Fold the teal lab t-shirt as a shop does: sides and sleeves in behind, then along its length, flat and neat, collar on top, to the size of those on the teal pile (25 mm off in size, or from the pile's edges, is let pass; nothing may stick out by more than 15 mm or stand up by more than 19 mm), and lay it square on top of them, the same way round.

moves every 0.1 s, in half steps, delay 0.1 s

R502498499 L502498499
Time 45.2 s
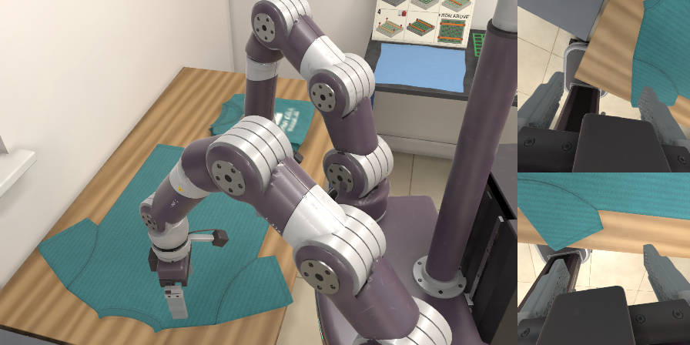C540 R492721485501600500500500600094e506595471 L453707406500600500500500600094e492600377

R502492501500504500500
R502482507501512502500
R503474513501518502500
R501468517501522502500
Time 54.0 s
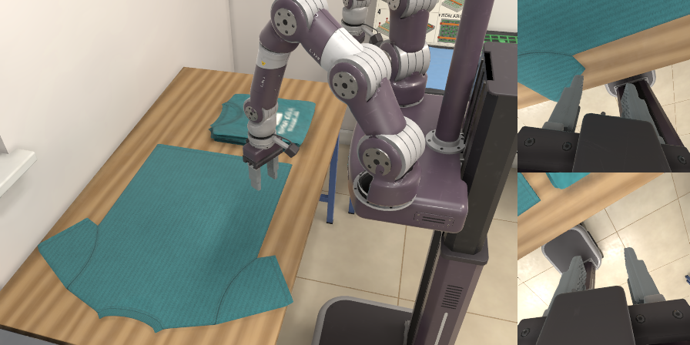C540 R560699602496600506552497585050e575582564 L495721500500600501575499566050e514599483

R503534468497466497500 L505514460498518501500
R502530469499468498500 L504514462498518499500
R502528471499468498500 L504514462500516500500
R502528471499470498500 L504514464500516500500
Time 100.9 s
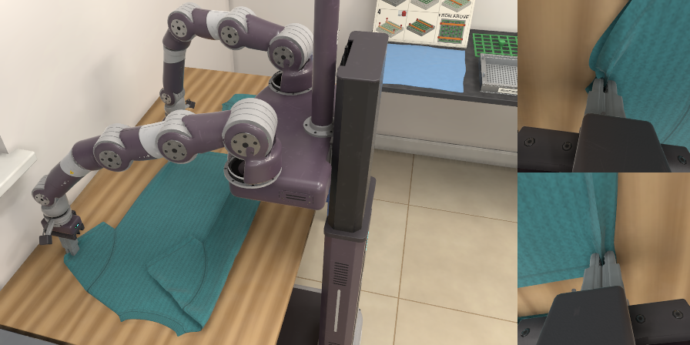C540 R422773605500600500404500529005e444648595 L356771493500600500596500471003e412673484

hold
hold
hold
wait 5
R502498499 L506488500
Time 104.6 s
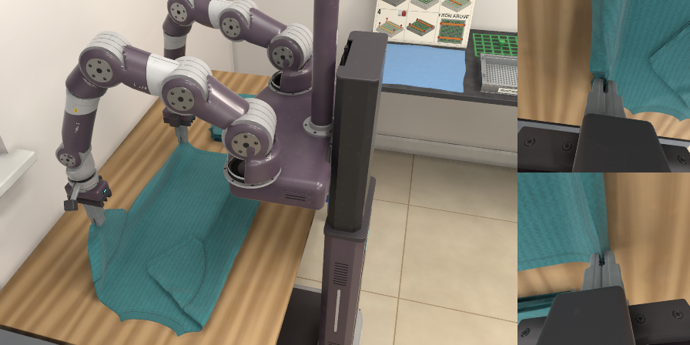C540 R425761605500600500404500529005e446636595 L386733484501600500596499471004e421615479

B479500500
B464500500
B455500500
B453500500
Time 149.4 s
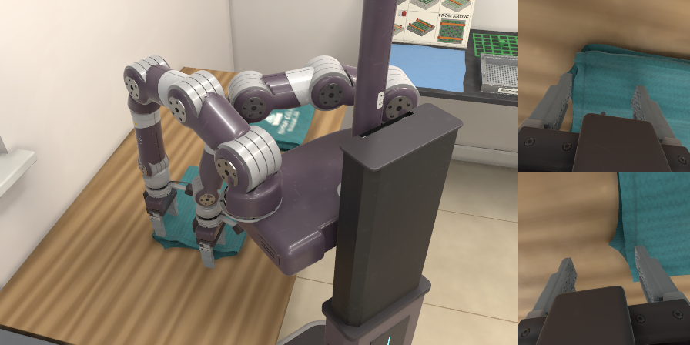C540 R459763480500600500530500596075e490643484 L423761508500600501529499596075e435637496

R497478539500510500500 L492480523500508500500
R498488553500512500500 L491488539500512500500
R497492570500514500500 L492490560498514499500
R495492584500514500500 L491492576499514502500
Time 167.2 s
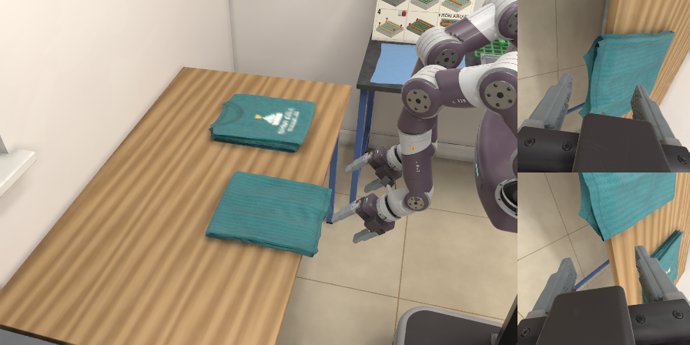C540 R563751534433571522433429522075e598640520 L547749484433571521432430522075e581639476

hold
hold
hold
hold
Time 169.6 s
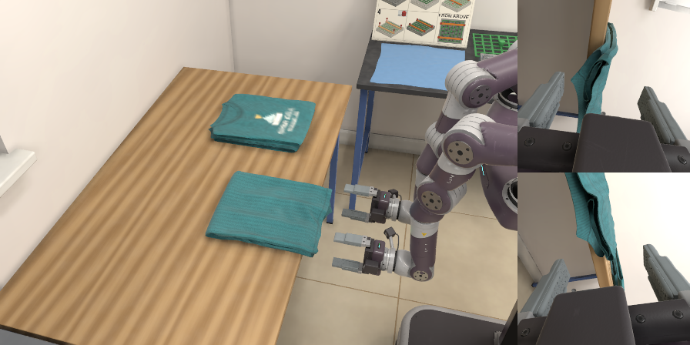C540 R555772535404500529500400500094e614703518 L540770485404500528500400500094e597701468

hold
hold
R501498498
hold
hold
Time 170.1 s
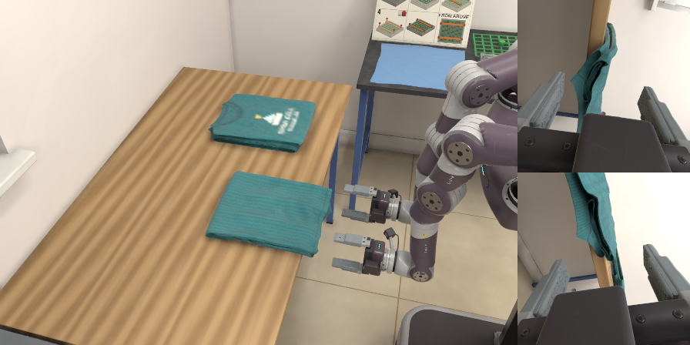C540 R554772535404500529500400500094e614703518 L540770485404500528500400500094e597702468

hold
R491500504 L491500504
R479500507 L479500507
R472500511 L472500511
R466500511 L467500514
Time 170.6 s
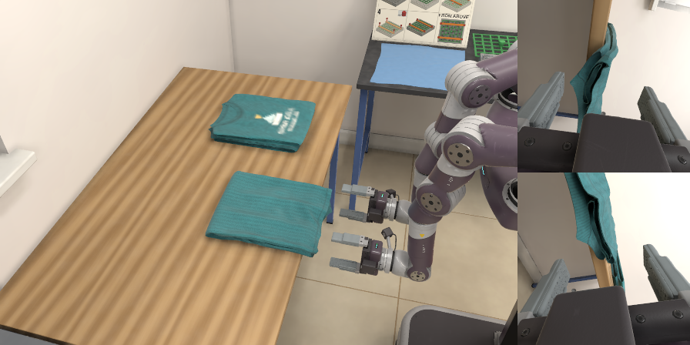C540 R552772536404500529500400500094e613703519 L537770486404500528500400500094e596702468

R461500512 L463500515501502498500
R461500514500498500500 L461500512
R463500513 L461500512
R466500511 L465500513
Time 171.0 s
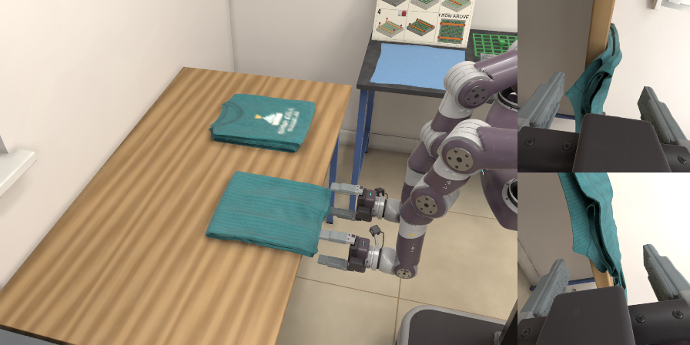C540 R544772538404500528500400500094e611705522 L529770489404500529500400500094e592703467

R471500508 L472500511
R479500509 L478500506
R488498505 L489500503
hold
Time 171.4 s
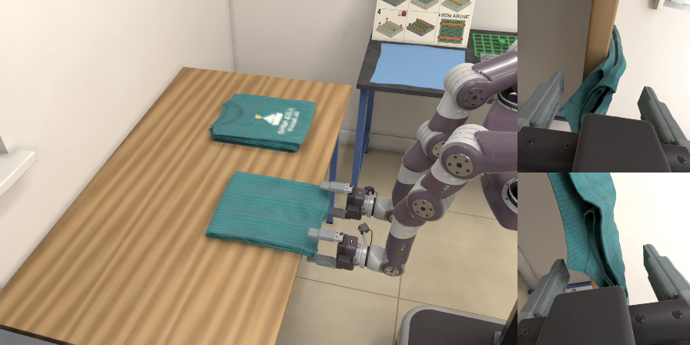C540 R536773541404499528500400500094e610707525 L522771492404500529500400500094e590704466

L502498501
hold
R502498499500500500494 L502498501500500500494
hold
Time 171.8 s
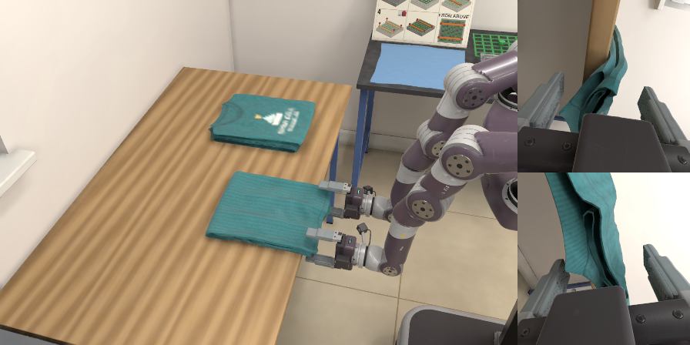C540 R536773541404500528500400500094e610706525 L522771492404500529500400500094e590704466

hold
R500498500500500500494 L502498499500500500494
hold
R502498499500500500494 L500498500500500500494
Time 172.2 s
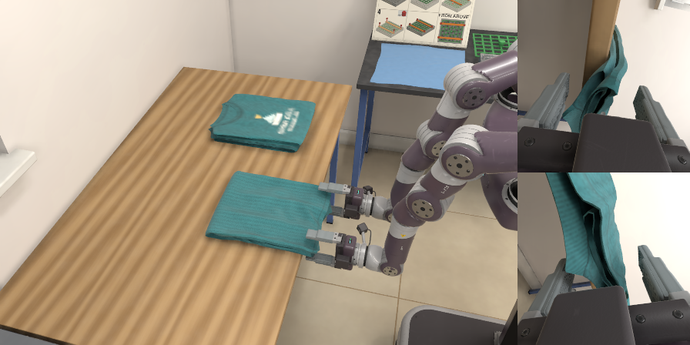C540 R536773541404500528500400500082e610706525 L522771492404501529499400500082e590704466

hold
R502498499499500502494 L502498499500500500494
L502498499
R502498501500500500494 L502496501499500502494
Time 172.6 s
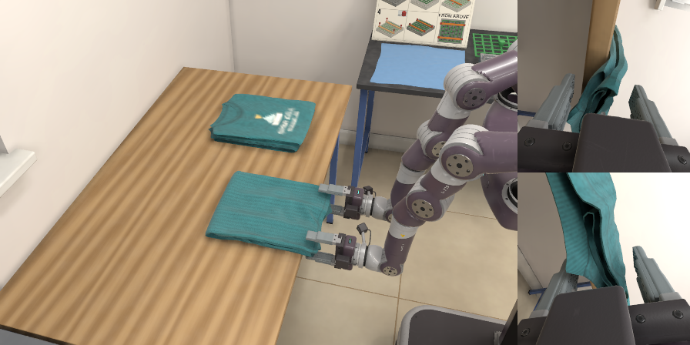C540 R536773541404499528501400500070e610707525 L522771492404501529499400500070e590704466

hold
R500498500500500500494 L502498501500500500494
hold
R502498499500500500494 L501498498500500500494
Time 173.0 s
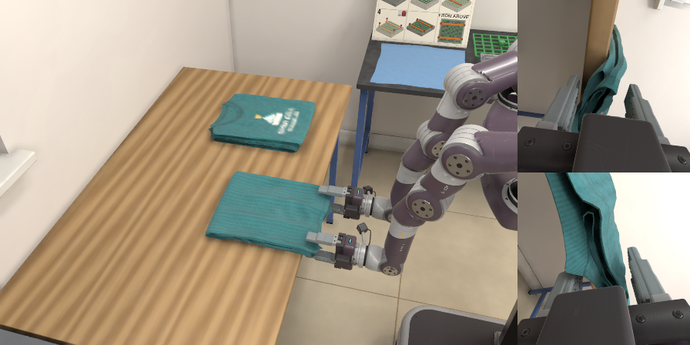C540 R536773541404500528500400500058e610707525 L522771492404500529500400500058e590704466

hold
R502498501500500500494 L502498499500500500494
hold
R502494501500500500494 L502498501500500500494
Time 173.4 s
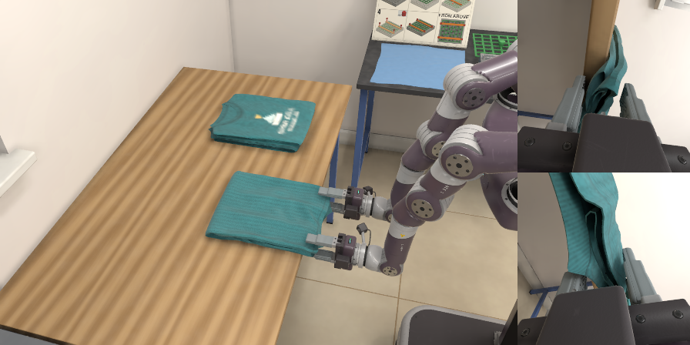C540 R536773541404500528500400500046e610707525 L521771492404500529500400500046e590704466

hold
R502490499501502502494 L502496499500500500494
hold
R502486499503500505494 L504496499501500502494
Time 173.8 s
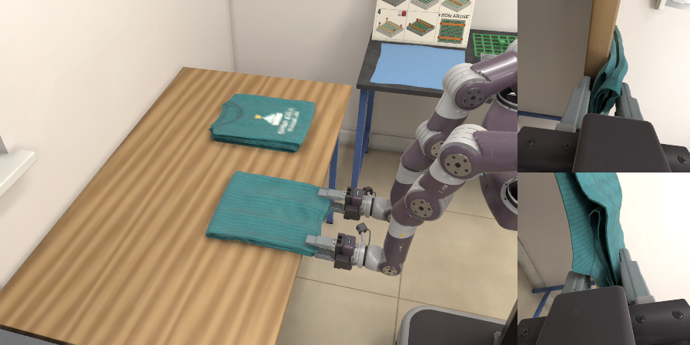C540 R536774541404502528499400501038e610706525 L521771492404501529499400500034e590704466

hold
R502482499503500505494 L504496499500500500494
L502496499
L502496499500500500494
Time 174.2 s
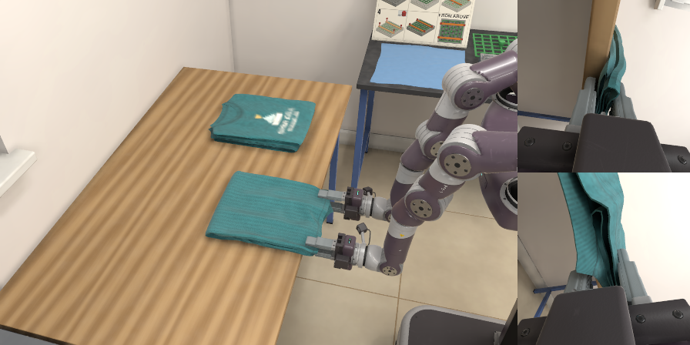C540 R536775541404502528498400502034e610707525 L521771492404500529500400500022e590704466

hold
R502482499505502505494 L505498497500500500494
hold
L505498497500500500497
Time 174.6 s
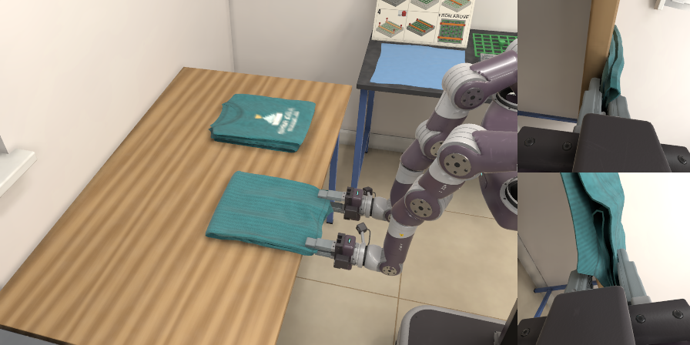C540 R536775541404503528498400502033e610706525 L521771492404501529499400500011e590704466

hold
hold
hold
L504498499500500500497
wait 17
R502480499
hold
R502478499 L505496497
R502476499 L505494497
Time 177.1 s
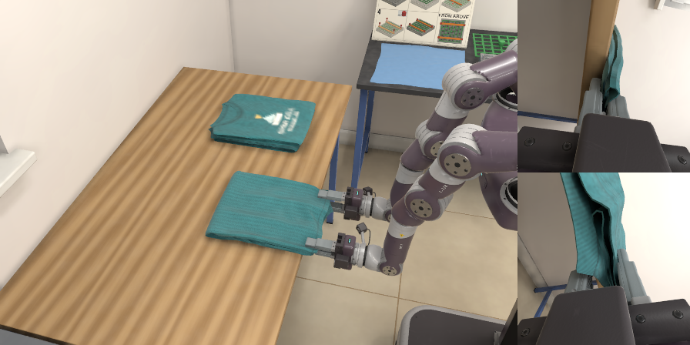C540 R536775541404503528497400502033e610706524 L521771492404500529500400500010e590704466

hold
L504494499
R502474499504502507500 L504492499
hold
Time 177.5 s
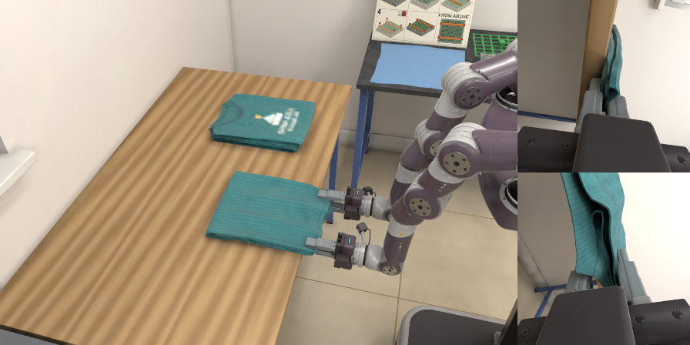C540 R536775541404503528497400502033e610706524 L521770492404501529499400500010e590703466

R503472497
L503492497499498502500
R505470497
hold
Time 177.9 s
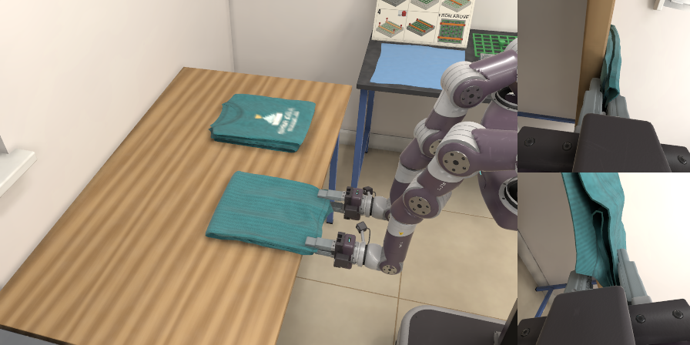C540 R536775541404504528496400502034e609705524 L521770492404500528500400501010e590703467

hold
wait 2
L507494498
L507492496
L507492496
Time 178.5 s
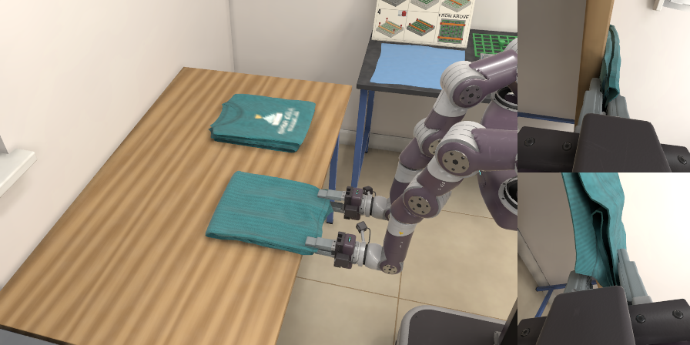C540 R536775541404504528496400502034e609705524 L521769492404500528500400501010e590702467

hold
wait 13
R505470497504502509540
R505470497504502509540
R505482497505500505534
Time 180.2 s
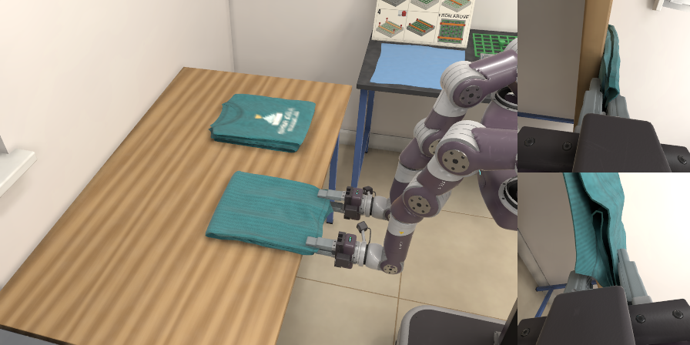C540 R536772541404502529498400502061e609703524 L522769492404500528500400500010e590702467

R498498499503500503500
hold
hold
hold
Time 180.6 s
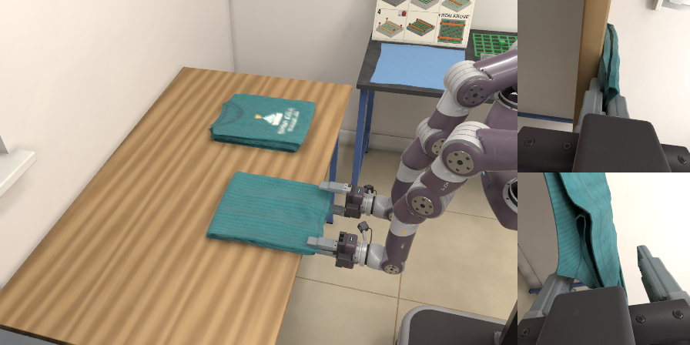C540 R536772541404500529500400500080e609705524 L522769491404500528500400500010e590702466

R504496499
hold
hold
hold
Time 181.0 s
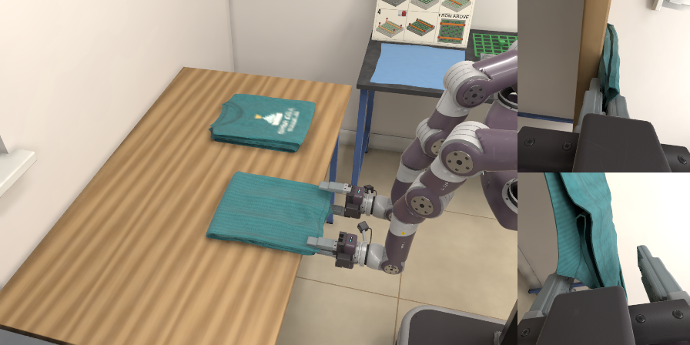C540 R536772541404500529500400500080e609705524 L522769491404500528500400500010e590702467

hold
hold
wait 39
R507498498
R513496497
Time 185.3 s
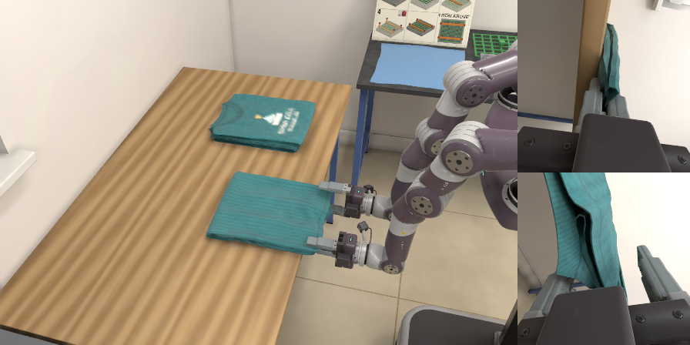C540 R536771541404500529500400500080e609705524 L522769491404500528500400500010e590702467

R511496497
hold
hold
hold
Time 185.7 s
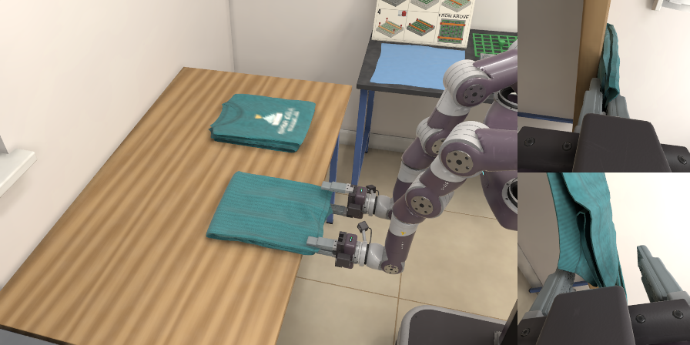C540 R538771540404500529500400500080e609704524 L522769491404500528500400500010e590702467

hold
R502498501500500500494
hold
hold
R501498498500500500494
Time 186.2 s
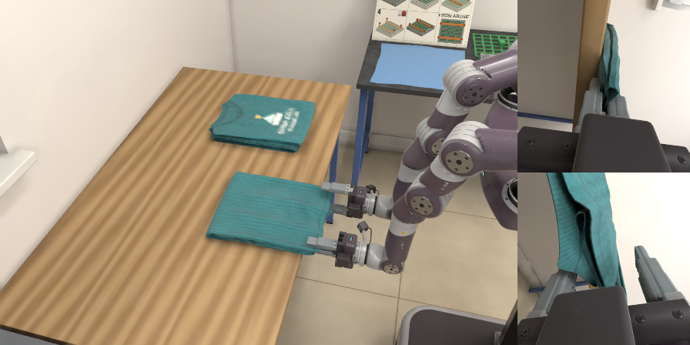C540 R538771540404500529500400500074e609704524 L522769491404500528500400500010e590702467

hold
R502498501500500500494
R502498501
R502498501499500502494
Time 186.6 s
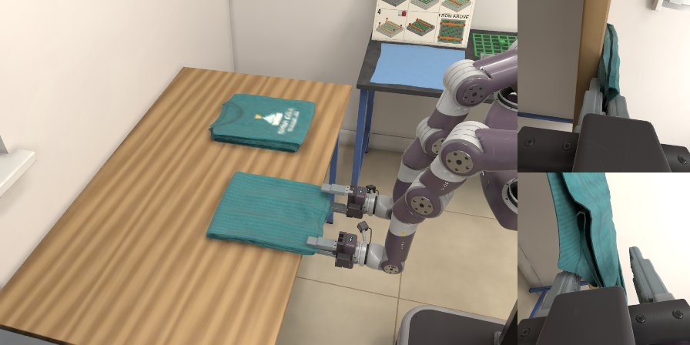C540 R538771540404500529500400500062e609704524 L522769491404500528500400500010e590702467

hold
R502498499500500500494
hold
R501498498500500500495
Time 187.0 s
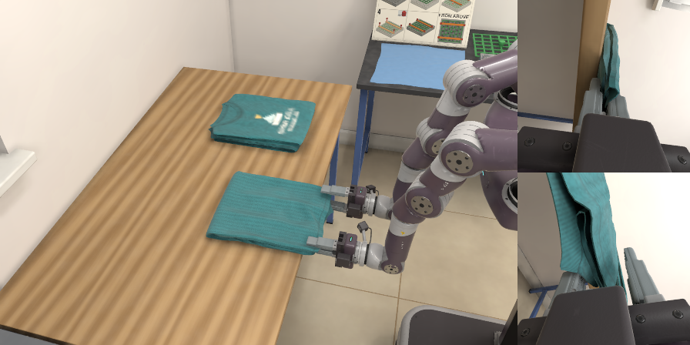C540 R538771540404500529500400500050e609704524 L522769491404500528500400500010e590702467

R500498500
hold
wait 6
R502498499500500500494
hold
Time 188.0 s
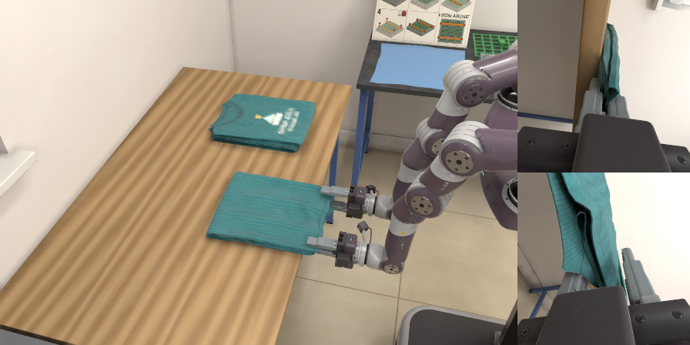C540 R538771540404500529500400500045e609704524 L522769491404500528500400500010e590702467

hold
R500498500500500500494
hold
R502498501500500500494
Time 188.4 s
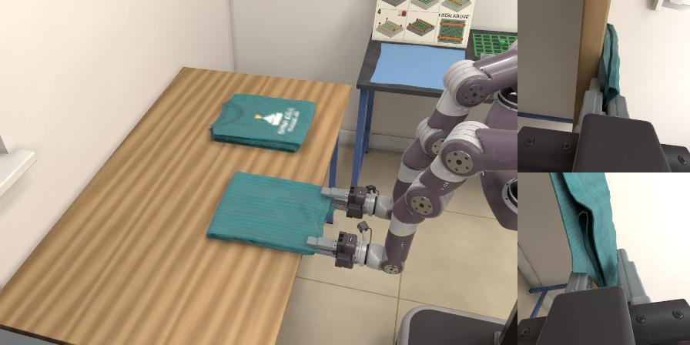C540 R538771540404500529500400501033e609704524 L522769491404500528500400500010e590702467

hold
R502496499500500500494
hold
R500498500502500501494
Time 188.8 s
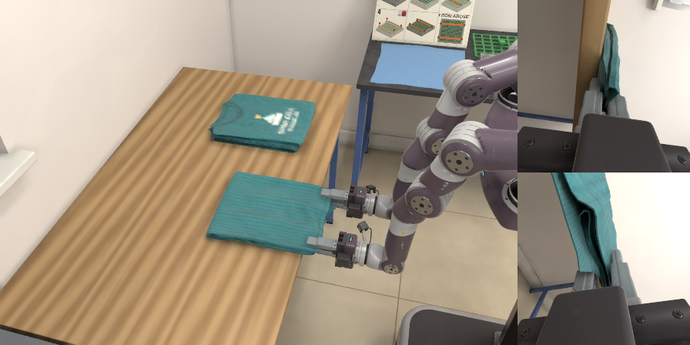C540 R538771540404500529500400501021e609704524 L522769491404500528500400500010e590702467

hold
R502498501500500500495
R502498499
R502498499500500500497
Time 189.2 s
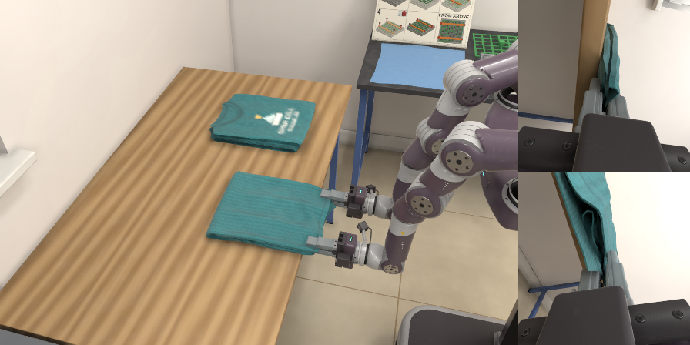C540 R538771540404500529500400500011e609704524 L522769491404500528500400500010e590702467

hold
hold
hold
R500498500499500502497
hold
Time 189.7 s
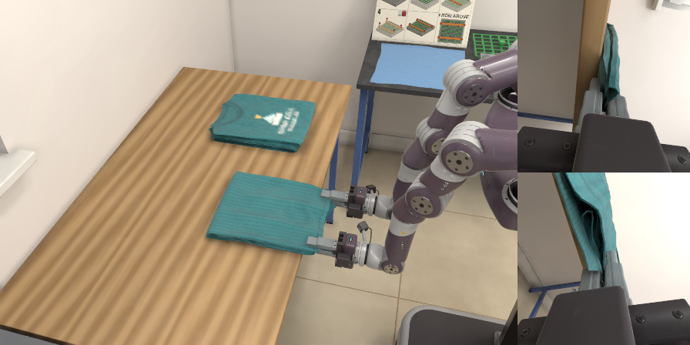C540 R538771540404500529500400500009e609704524 L522769491404500528500400500010e590702467

R502498499500500500500
hold
hold
R502496501 L502496499
R500486500501500498500 L500486500
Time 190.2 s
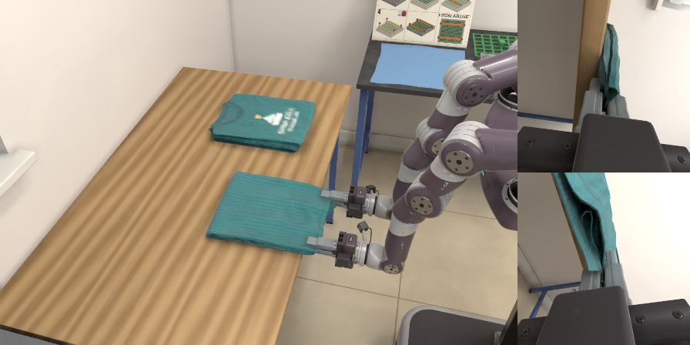C540 R538771540404500529500400500009e609704524 L522769491404500528500400500010e590702467

R500476500 L500476500501502498500
R502466501499500498500 L500468500499502496500
R499460502499500496500 L500462500499500496500
R498456501499500496500 L498458499499500496500
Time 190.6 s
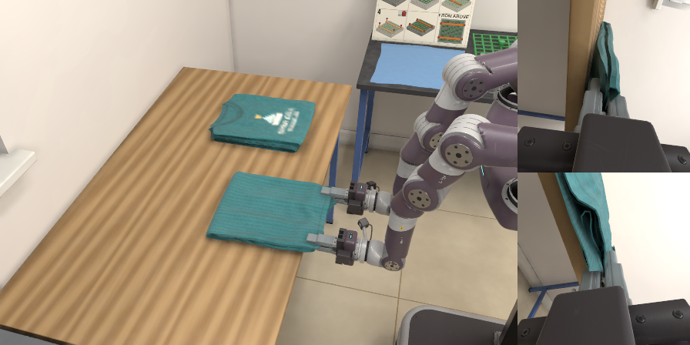C540 R538767540404502528498400501009e607698524 L522765491404502529498400501010e587696468

R497452503499500496500 L498452499499500496500
R495448503498502493500 L496450501497500495500
R493446502498502493500 L494448500498500493500
R493442504498500491500 L489444501498500491500
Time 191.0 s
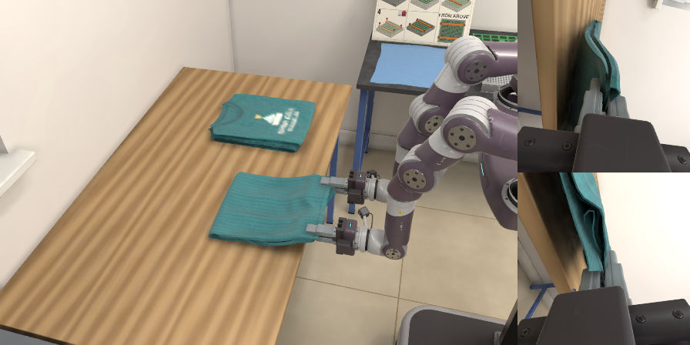C540 R537757541404507529493400502009e602684524 L521755492405507529494400502010e583684470

R490440506497500489500 L487440503497498489500
R484438506495500488500 L484438506497498489500
R480438505495500488500 L479438507495500488500
R479438507497502487500 L477438508496500486500
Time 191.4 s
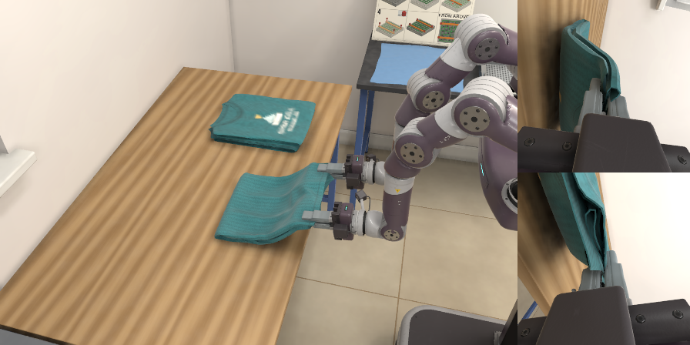C540 R534745542405516528485401505009e598667525 L519743492405515529485401504010e580666472

R479436507497502487500 L475436508496500486500
R479434507496500486500 L476434506496500486500
R479432507494500486500 L478432506496500486500
R481432507493500488500 L479432507497500487500
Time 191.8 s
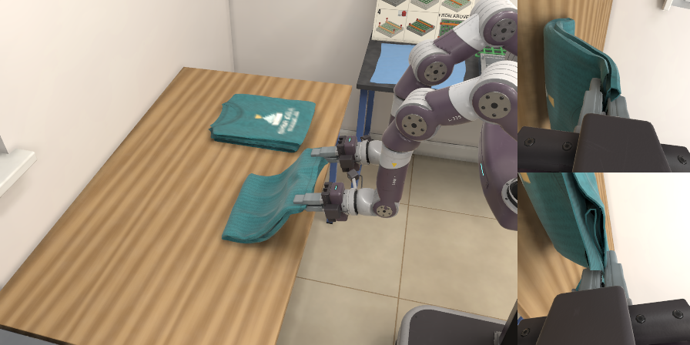C540 R529732543408527528474404507009e597648526 L513730494408526528475404507010e578647471

R482432505493498488500 L482432505498502485500
R480432505492496485500e523424513 L480432505499504483500e504452487
R482434505492496485500 L480432505500502484500
R486436504491496487500 L484434504500502484500
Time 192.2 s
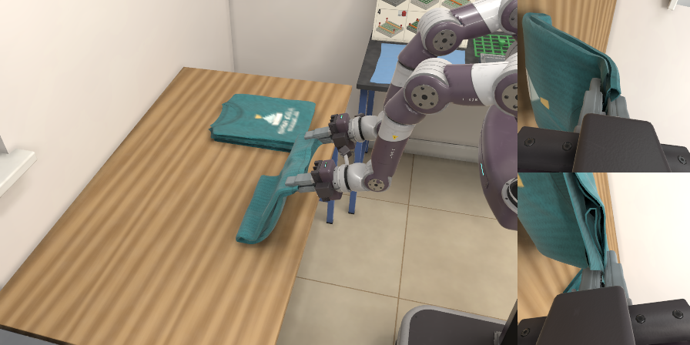C540 R524716545411539524463408513009e602626529 L508714495412538530463407509010e580625466

R489436503491498487500 L487436503499504483500
R493438502491498487500 L489438501500504485500
R498440499491496487500 L496440501500502485500
R501442498493496490500 L502442501500502485500
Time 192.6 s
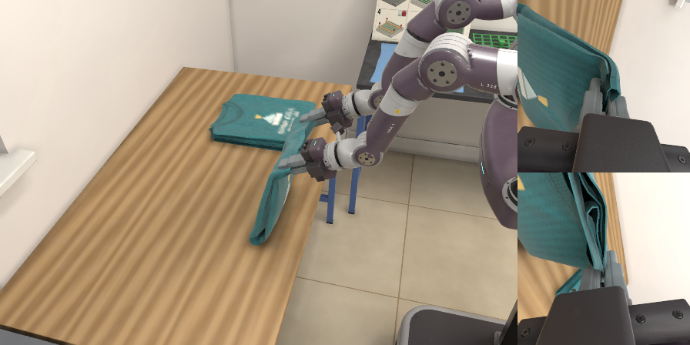C540 R521703546415549520454413517009e608612531 L506701496418548532453413510010e584611461

R503444497493498490500 L504442499500504485500
R507448498493498490500 L505446497501504488500
R507452498494498492500 L505452497501502490500
R507456498494498492500 L507456498501502490500
